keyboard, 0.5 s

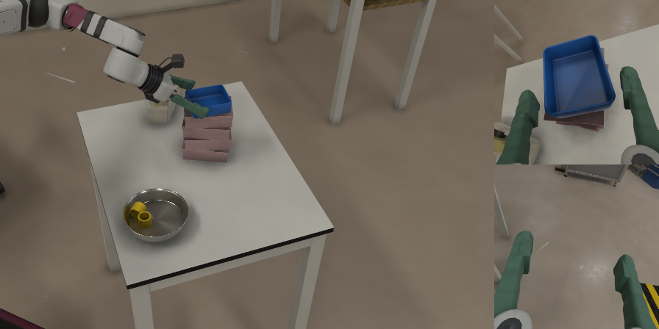R -402 936 361, 93 37 3, 4 -2 -100, 100. L -83 886 1159, 76 59 28, 34 0 -94, 100. Camera 1071, 3 69 72, 100 -5 0

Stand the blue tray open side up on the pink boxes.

L> a69 r55 s24
